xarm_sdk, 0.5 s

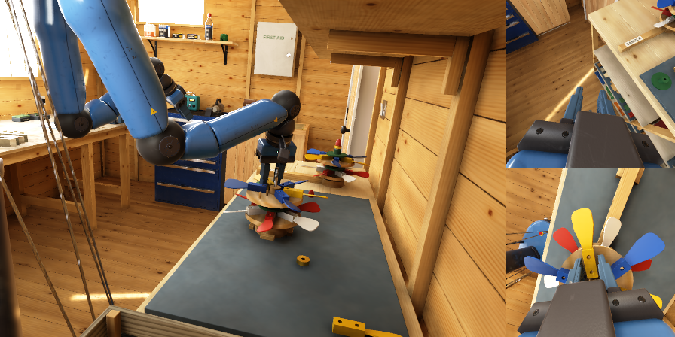R 548 -150 143, 7 24 -97, 96 -27 0, 29. L 504 371 255, 64 23 -73, 15 -97 -18, 30. Base. Camera 16 -865 432, 53 80 -27, 84 -53 8
right.set_servo_cartesian([547.9, -150.1, 143.1, 180.0, -14.3, 74.5])
right.set_gripper_position(266)
left.set_servo_cartesian([504.1, 370.6, 254.6, -166.5, -41.0, -0.3])
left.set_gripper_position(269)
base.move(0.0, 0.0, 0.0)

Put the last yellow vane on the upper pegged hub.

right.set_servo_cartesian([549.2, -150.6, 161.7, 180.0, -14.3, 73.9])
right.set_gripper_position(268)
left.set_servo_cartesian([504.2, 370.4, 254.6, -166.5, -41.0, -0.3])
